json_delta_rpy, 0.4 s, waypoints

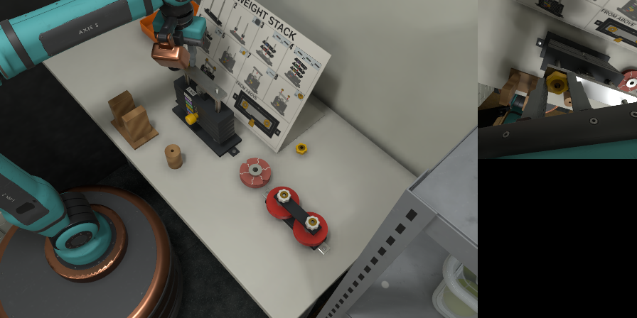R 438 -232 217, 0 0 -100, 19 -98 0, 30. Camera -195 -677 1001, 47 22 -85, 43 -91 0

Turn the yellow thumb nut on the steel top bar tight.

{"arm": {"position": {"x": -0.2, "y": 0.0, "z": -0.5}, "rotation": {"roll": 0.4, "pitch": 0.0, "yaw": -0.8}, "grip": 0.39}}
